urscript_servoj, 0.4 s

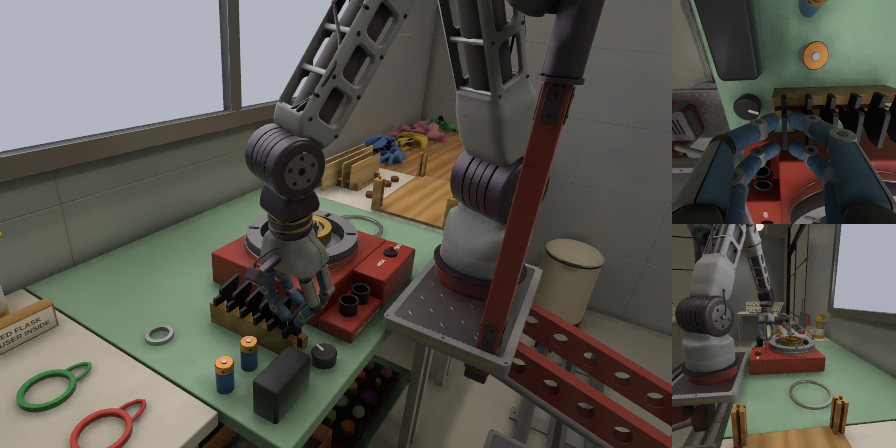R joints -62 21 128 -7 41 67, 495 328 73, 0 -17 -99, 100 1 0, 8, tips 18 -12 146, 18 12 147, -18 12 147, -18 -12 147. Torso joints 356. Base. Camera 182 788 486, 44 -79 -43, -85 -52 6
servoj([-1.0870, 0.3598, 2.2280, -0.1221, 0.7070, 1.1753])
rq_move(238)
set_thumb([0.018, -0.012, 0.146])
set_index([0.018, 0.012, 0.147])
set_middle([-0.018, 0.012, 0.147])
set_ring([-0.018, -0.012, 0.147])
set_torso([0.356])
set_base([0.000, 0.000, 0.0000])

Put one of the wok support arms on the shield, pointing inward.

rq_move(254)
set_thumb([0.019, -0.010, 0.147])
set_index([0.018, 0.009, 0.147])
set_middle([-0.018, 0.009, 0.147])
set_ring([-0.018, -0.008, 0.147])
set_base([0.000, 0.000, 0.0001])
